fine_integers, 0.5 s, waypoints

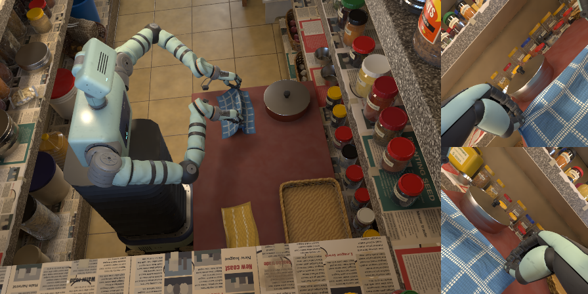R 525 100 882, 33 -1 -94, 94 -3 33, 0, tips 15 38 102, 17 49 105, 4 49 105. L 532 302 883, 34 -1 -94, -94 4 -34, 0, tips 15 -37 102, 17 -48 105, 4 -45 104. Base. Camera 557 -873 2270, -7 52 -85, 99 -4 -11
52458,10050,88199,20683,20023,3418,0,1500,3754,10177,1740,4930,10508,392,4930,10523,53173,30206,88262,-19967,20795,-3607,0,1458,-3728,10169,1735,-4808,10470,361,-4495,10373,0,0,0

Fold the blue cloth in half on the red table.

56594,9842,92327,20562,19898,3566,0,1486,4562,9835,1693,3828,10080,328,4435,10282,57324,30096,92333,-19799,20647,-3735,0,1485,-4532,9804,1697,-3837,10053,332,-4343,10250,4,-1,-2
